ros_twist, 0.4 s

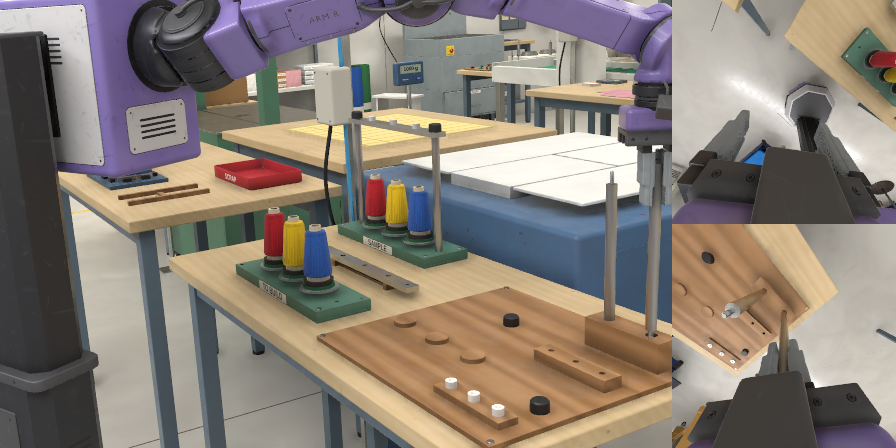R 410 -739 248, -1 0 -100, 54 -84 -1, 16. L 360 329 364, 0 0 -100, 0 -100 0, 94. Base. Camera -784 -1088 534, 77 58 -25, 59 -81 -6

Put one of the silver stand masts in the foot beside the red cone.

right_twist: {linear: {x: -0.015, y: 0.122, z: 0.066}, angular: {x: -0.01, y: 0.00, z: 0.69}}
right_gripper: {position: 0.000}
left_twist: {linear: {x: 0.000, y: 0.000, z: 0.000}, angular: {x: 0.00, y: 0.00, z: 0.00}}
left_gripper: {position: 0.094}
cmd_vel: {linear: {x: 0.000, y: 0.000}, angular: {z: 0.000}}
